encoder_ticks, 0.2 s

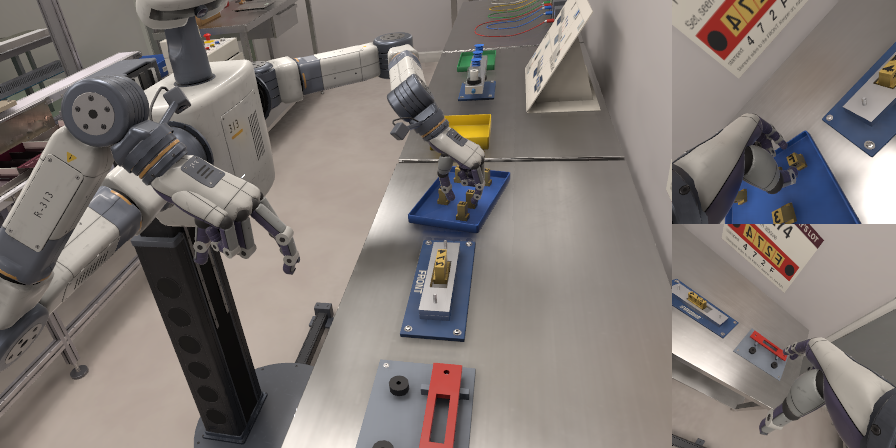R joints -48 78 98 123 96 -101 21, 335 -454 257, 0 0 -100, 100 0 0, 96, tips 15 -12 123, 24 105 124, 6 106 125, -10 40 66, -21 39 60. L joints 90 36 -91 114 56 -74 68, 543 63 56, 0 0 -100, -97 24 0, 18, tips 15 -24 124, 15 -71 125, 6 -43 74, -10 -40 66, -21 -39 59. Torso joints 653. Base. Camera 639 -942 612, -30 81 -51, 95 27 -14
1500,2934,3161,3442,3140,898,2285,96,15,-12,123,24,105,124,6,106,125,-10,40,66,-21,39,60,3075,2460,1017,3341,2687,1204,2827,18,15,-24,124,15,-71,125,6,-43,74,-10,-40,66,-21,-39,59,653,0,0,2048

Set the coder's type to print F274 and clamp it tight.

1500,2935,3162,3441,3140,897,2286,96,15,-12,123,24,105,124,6,106,125,-10,40,66,-21,39,60,3066,2461,1001,3343,2670,1220,2833,14,15,-27,124,15,-67,125,6,-43,74,-10,-40,66,-21,-39,59,652,0,0,2048
